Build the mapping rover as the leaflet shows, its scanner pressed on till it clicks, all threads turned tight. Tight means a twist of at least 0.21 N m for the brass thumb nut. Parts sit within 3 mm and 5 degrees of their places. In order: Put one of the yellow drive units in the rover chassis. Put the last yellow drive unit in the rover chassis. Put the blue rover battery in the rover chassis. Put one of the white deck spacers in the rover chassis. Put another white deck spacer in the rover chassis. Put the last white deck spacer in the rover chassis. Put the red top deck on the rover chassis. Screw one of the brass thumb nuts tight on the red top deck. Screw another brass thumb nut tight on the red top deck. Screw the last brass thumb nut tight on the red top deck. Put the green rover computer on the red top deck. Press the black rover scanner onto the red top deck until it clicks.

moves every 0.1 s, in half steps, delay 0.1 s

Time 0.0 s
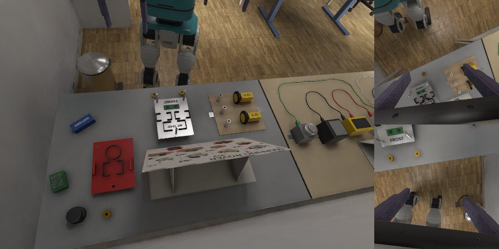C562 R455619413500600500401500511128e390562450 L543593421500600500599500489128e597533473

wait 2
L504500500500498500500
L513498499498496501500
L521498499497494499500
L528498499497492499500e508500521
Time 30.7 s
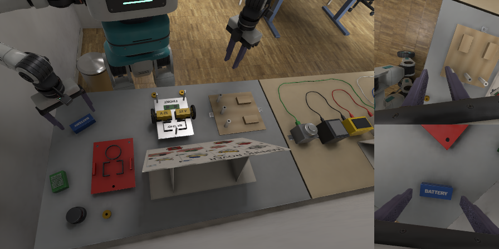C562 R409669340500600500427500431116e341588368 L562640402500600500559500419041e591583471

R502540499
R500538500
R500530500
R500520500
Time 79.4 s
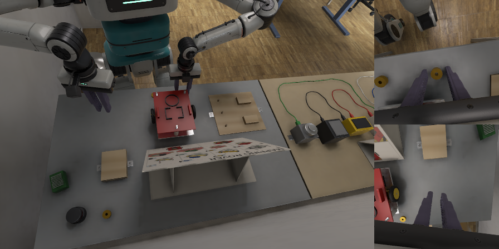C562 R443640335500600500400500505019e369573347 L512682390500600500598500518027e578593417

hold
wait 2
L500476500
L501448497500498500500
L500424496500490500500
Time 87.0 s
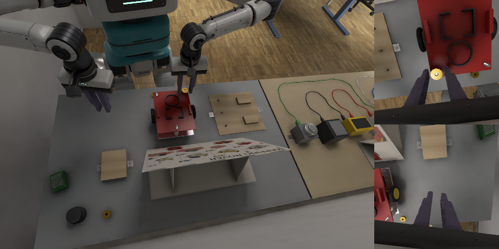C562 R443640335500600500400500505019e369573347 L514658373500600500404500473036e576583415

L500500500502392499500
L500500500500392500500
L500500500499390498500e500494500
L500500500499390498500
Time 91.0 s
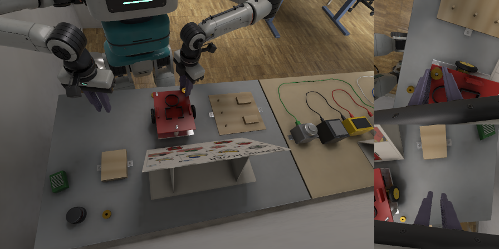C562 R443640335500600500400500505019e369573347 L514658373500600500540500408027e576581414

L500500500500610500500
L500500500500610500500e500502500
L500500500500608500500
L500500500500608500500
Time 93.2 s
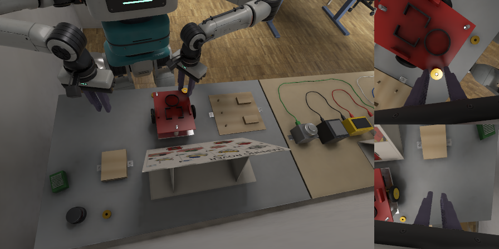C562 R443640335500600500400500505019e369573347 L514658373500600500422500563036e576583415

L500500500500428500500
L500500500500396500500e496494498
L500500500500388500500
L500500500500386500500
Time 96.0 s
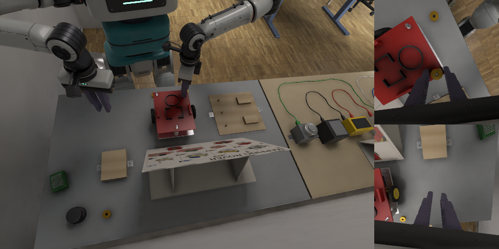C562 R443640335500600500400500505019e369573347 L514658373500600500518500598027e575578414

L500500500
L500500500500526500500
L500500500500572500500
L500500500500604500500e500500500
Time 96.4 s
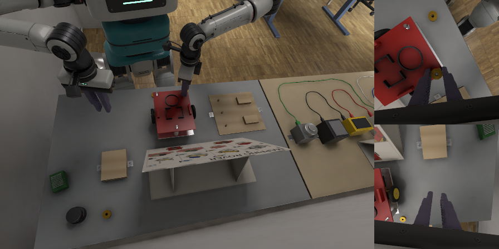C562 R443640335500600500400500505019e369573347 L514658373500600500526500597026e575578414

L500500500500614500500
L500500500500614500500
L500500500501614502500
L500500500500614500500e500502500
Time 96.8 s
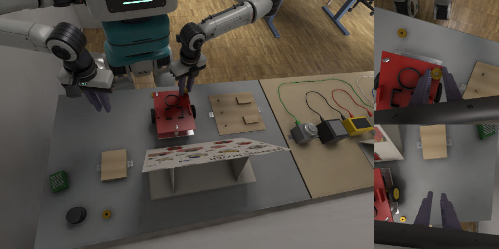C562 R443640335500600500400500505019e369573347 L514658373500600500593500537026e576580414

L500500500500614500500
L500500500500616500500
L500500500500616500500e500502500
L500500500500614500500
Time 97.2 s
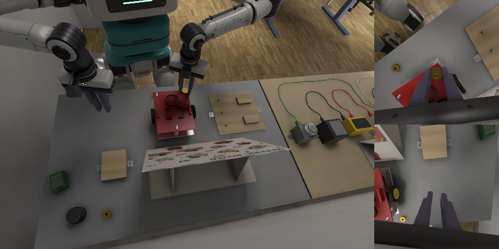C562 R443640335500600500400500505019e369573347 L514658373500600500588500453026e576581414

L500500500500614500500
L500500500500616500500e500502500
L500500500500616500500
L500500500500614500500
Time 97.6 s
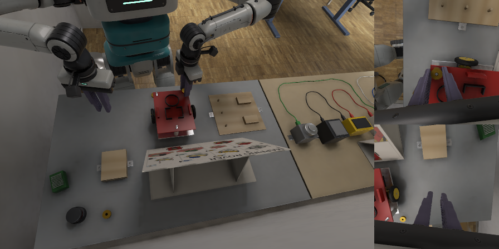C562 R443640335500600500400500505019e369573347 L514658373500600500531500405026e576581414

L500500500500614500500e500502500
L500500500500614500500
L500500500500616500500
L500500500500616500500e500502500
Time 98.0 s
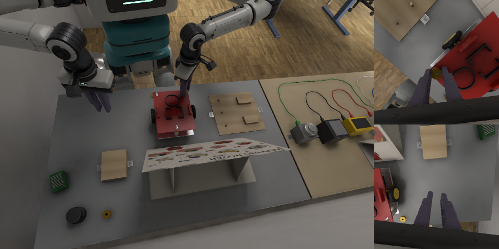C562 R443640335500600500400500505019e369573347 L514658373500600500439500421026e576583414

L500500500500614500500
L500500500500614500500
L500500500500614500500e500502500
L500500500500614500500
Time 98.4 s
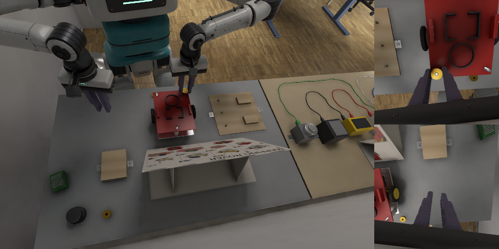C562 R443640335500600500400500505019e369573347 L514658373500600500400500496026e576583414

L500500500500616500500
L500500500502590499500e499498498
L500500500502542499500
L500500500500510500500
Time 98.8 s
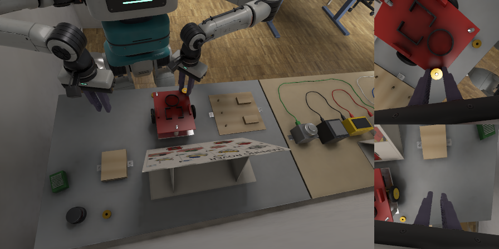C562 R443640335500600500400500505019e369573347 L514658373500600500422500562026e576583414

hold
hold
L500500500500500500510
hold
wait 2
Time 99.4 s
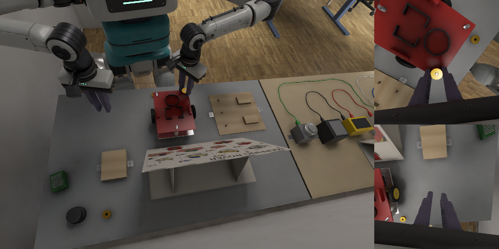C562 R443640335500600500400500505019e369573347 L514658373500600500423500564026e576583414

hold
hold
L500500500500476500500
L500500500500432500500
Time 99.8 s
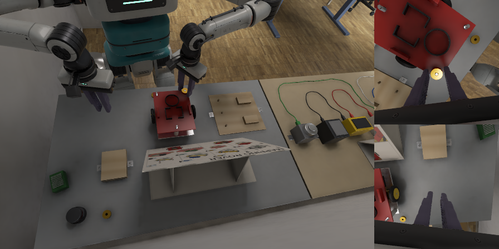C562 R443640335500600500400500505019e369573347 L514658373500600500423500564036e576583414

L500500500500400500500
L500500500500392500500e500496500
L500500500500392500500
L500500500500392500500e501492502
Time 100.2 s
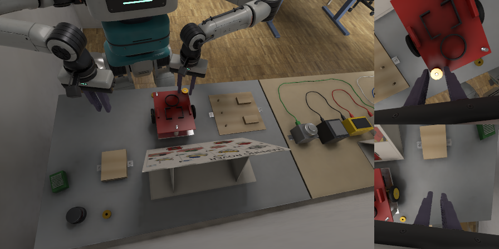C562 R443640335500600500400500505019e369573347 L514658373500600500400500494036e576583414

L500500500500390500500
L500500500500390500500
L500500500500392500500
L500500500500392500500e496492498
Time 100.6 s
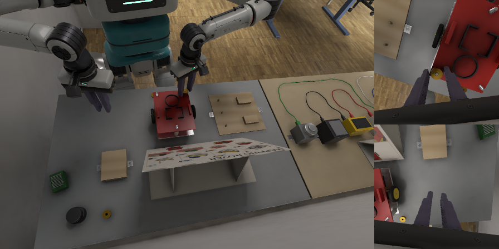C562 R443640335500600500400500505019e369573347 L514658373500600500437500422036e576583415

L500500500500390500500
L500498500500390500500
L500500500500392500500
L500500500500392500500e496492498
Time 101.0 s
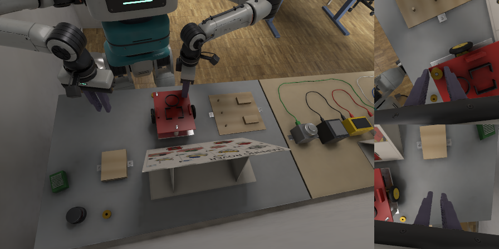C562 R443640335500600500400500505019e369573347 L514658373500600500515500401036e576582415

L500500500500392500500
L500500500500392500500
L500500500500390500500
L500500500500390500500e500494500
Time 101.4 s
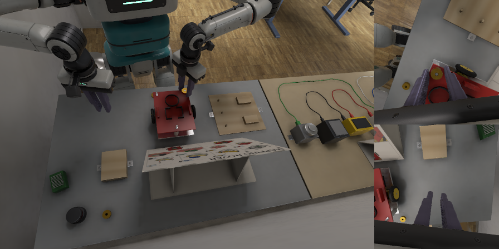C562 R443640335500600500400500505019e369573347 L514658373500600500582500443036e576581415

L500500500501392502500
L500500500501392502500
L500500500500390500500e496492498
L500500500500390500500
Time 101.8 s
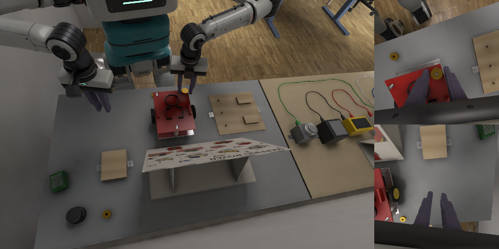C562 R443640335500600500400500505019e369573347 L514658373500600500597500522036e576580414

L500500500500392500500
L500500500500392500500e500496500
L500500500500392500500
L498500501500392500500e501492502
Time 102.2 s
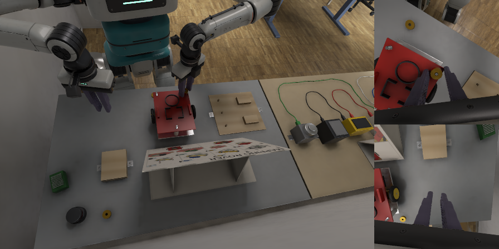C562 R443640335500600500400500505019e369573347 L514658373501600500550500587036e575579414

L500500500500416500464
L500500500500460500500
hold
L500500500
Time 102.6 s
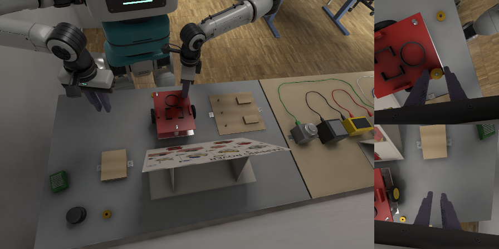C562 R443640335500600500400500505019e369573347 L514658373500600500503500600036e575578414

L500500500500500500500
L500500500
L500500500500524500500
L500500500500568500500
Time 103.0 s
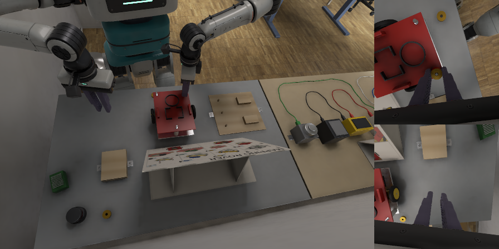C562 R443640335500600500400500505019e369573347 L514658373500600500503500600025e575578414

L500500500500598500500e500500500
L500500500500608500500
L500500500500610500500
L500500500500610500500
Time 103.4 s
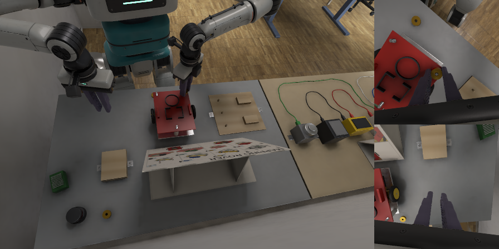C562 R443640335500600500400500505019e369573347 L514658373500600500570500571025e576580414

L500500500500608500500e500502500
L500500500500608500500
L500500500500610500500
L500500500500610500500e500502500
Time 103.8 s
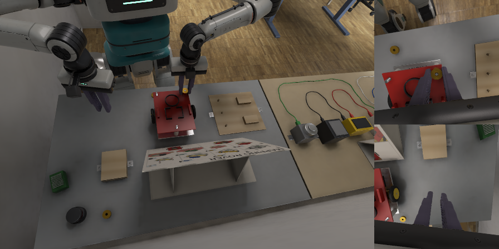C562 R443640335500600500400500505019e369573347 L514658373500600500600500496025e576581415

L500500500500608500500
L500500500500608500500
L500500500500610500500e500500500
L500500500500610500500
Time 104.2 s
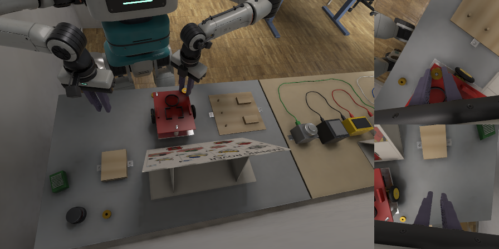C562 R443640335500600500400500505019e369573347 L514658373500600500565500424025e576581415

L500500500500610500500
L500500500500608500500
L500500500500608500500e500500500
L500500500500610500500
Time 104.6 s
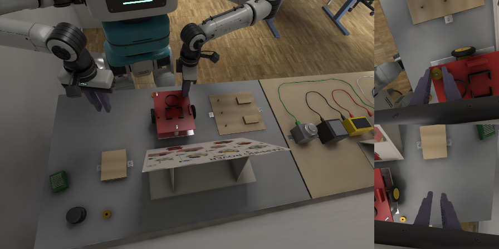C562 R443640335500600500400500505019e369573347 L514658373500600500488500401025e576582415

L500500500500610500500
L500500500500608500500
L500500500500608500500e500498500
L500500500500610500500
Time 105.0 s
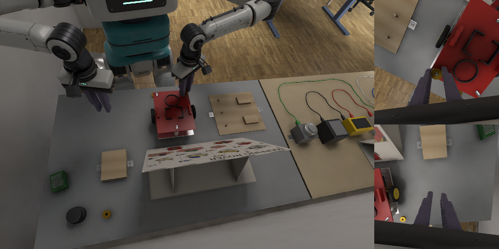C562 R443640335500600500400500505019e369573347 L514658373500600500419500441025e576583414

L500500500500610500500
L500500500500608500500
L500500500500608500500e500498500
L500500500500610500500
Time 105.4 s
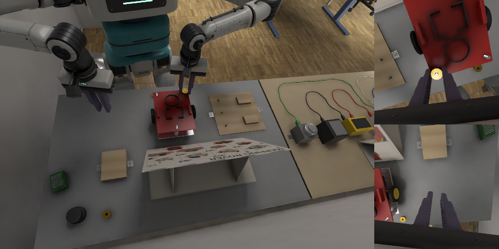C562 R443640335500600500400500505019e369573347 L514658373500600500402500520025e576583414

L500500500500586500500
L500500500500540500500
L500500500500510500500
hold
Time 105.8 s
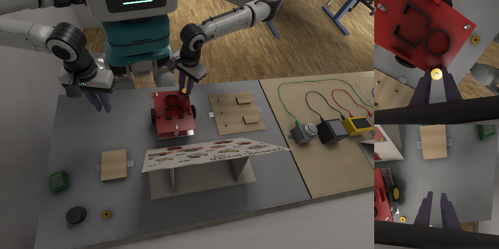C562 R443640335500600500400500505019e369573347 L514658373500600500423500564025e576584414

hold
L500500500500500500511
hold
hold
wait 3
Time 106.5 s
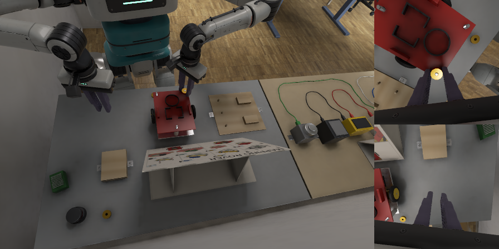C562 R443640335500600500400500505019e369573347 L514658373500600500423500564036e576584414

L500500500500474500500
L500500500500430500500e500496500
L500500500500400500500
L500500500500390500500
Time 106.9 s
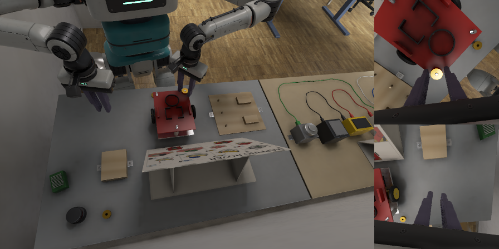C562 R443640335500600500400500505019e369573347 L514658373500600500406500534036e576583414

L500500500500388500500e501494502
L500500500500388500500
L500500500500388500500
L500500500500388500500e500498500
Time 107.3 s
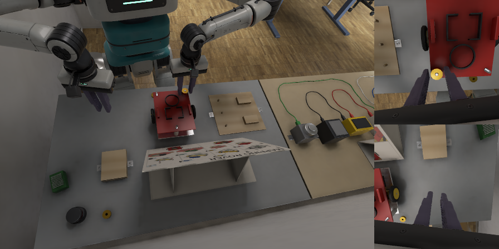C562 R443640335500600500400500505019e369573347 L514658373500600500412500452036e576583415

L500500500500388500500
L500500500500388500500e496492498
L500500500502390499500
L500498500502390499500
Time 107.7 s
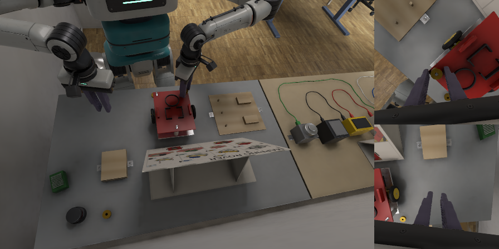C562 R443640335500600500400500505019e369573347 L514658373500600500478500402036e576582414

L500500500500388500500
L500500500500388500500e501496502
L500500500500388500500
L500500500500388500500
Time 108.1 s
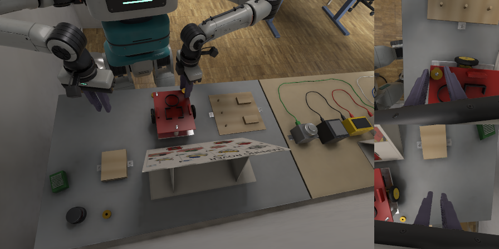C562 R443640335500600500400500505019e369573347 L514658373500600500558500419036e576581414

L500500500500390500500e496492498
L500500500500390500500
L500500500500388500500
L500500500500388500500e500498500
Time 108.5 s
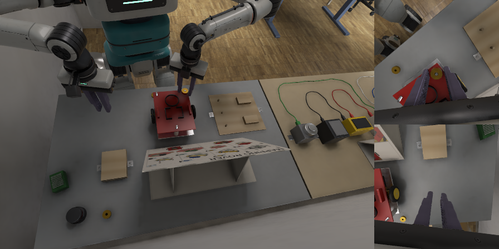C562 R443640335500600500400500505019e369573347 L514658373500600500598500479036e576580414

L500500500500388500500
L500500500500388500500e496494498
L500500500500388500500
L500500500500390500500e501492502
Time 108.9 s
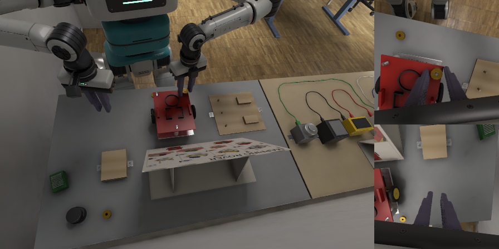C562 R443640335500600500400500505019e369573347 L514658373501600500574500568036e576580414

L500500500501390502500
L500500500500388500500
L500500500500412500464
L498500501500458500500
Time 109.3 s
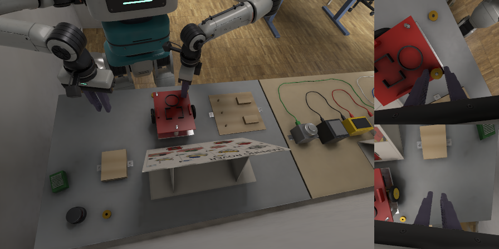C562 R443640335500600500400500505019e369573347 L514658373501600500501500600036e575579414

hold
L500500500
hold
hold
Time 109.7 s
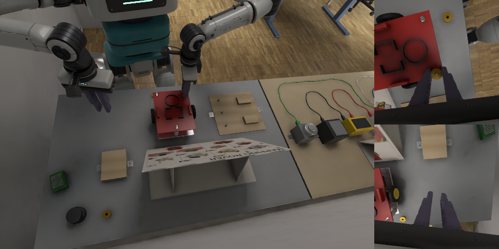C562 R443640335500600500400500505019e369573347 L514658373500600500490500600025e575579414

L500500500500526500500e501494502
L500500500500572500500
L500500500500604500500
L500500500500614500500e504504502
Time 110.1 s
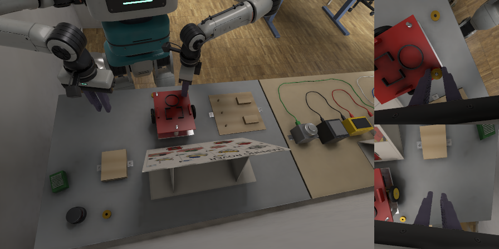C562 R443640335500600500400500505019e369573347 L514658373500600500536500593025e575579414

L500500500500616500500
L500500500501616502500
L500500500501614502500e501502502
L500500500500614500500
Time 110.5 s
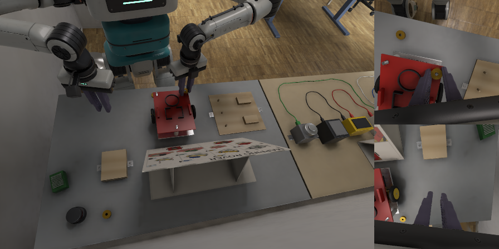C562 R443640335500600500400500505019e369573347 L514658373500600500595500533025e576580414

L500500500500616500500
L500500500500616500500e499502498
L500500500500614500500
L500500500500614500500
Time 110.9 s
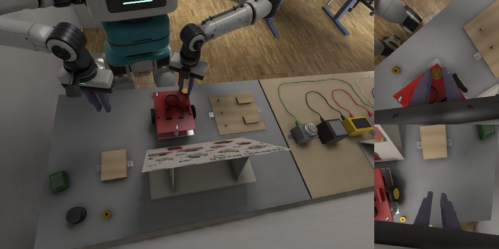C562 R443640335500600500400500505019e369573347 L514658373500600500586500449025e576581414

L500500500500616500500e500502500
L500500500500616500500
L500500500500614500500
L500500500500614500500e500504500
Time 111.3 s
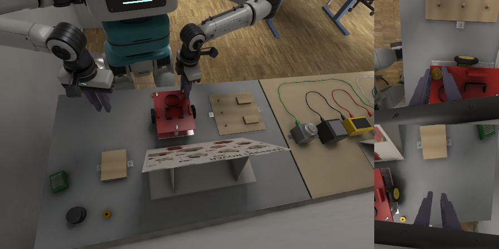C562 R443640335500600500400500505019e369573347 L514658373500600500516500401025e576582414

L500500500500616500500
L500500500500616500500e500502500
L500500500500614500500
L500500500500614500500
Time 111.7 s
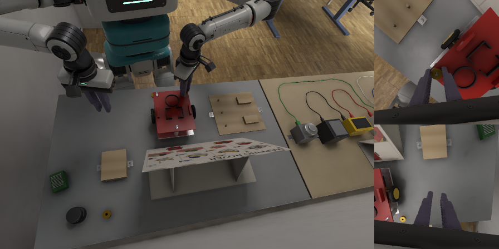C562 R443640335500600500400500505019e369573347 L514659373500600500443500418025e576583414

L500500500500590500500e501496502
L500500500500544500500
hold
hold
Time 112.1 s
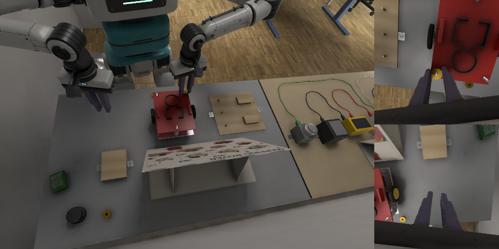C562 R443640335500600500400500505019e369573347 L514659373500600500411500455025e576582414

L500500500500504500513
hold
hold
hold
hold
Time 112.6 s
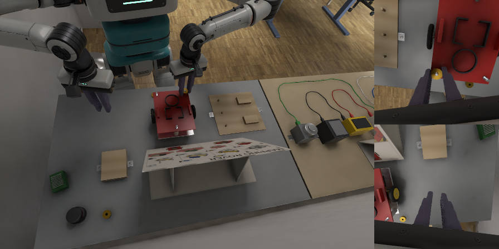C562 R443640335500600500400500505019e369573347 L514659373500600500410500456033e576582414

hold
R501502497 L500496500
R503518482497500499500 L500476500
R503534460496502500506 L507456503500498500500
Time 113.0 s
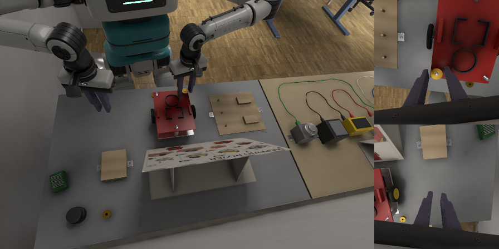C562 R443640335500600500400500505019e369573347 L514658373500600500410500457038e576582414

R504540431491502501500 L530450517500488500500
R505540407488500500511 L556454533500480500500
R509536395486500500500 L574460543502474499500
R509532390484502501505e535506485 L582468548503470501500
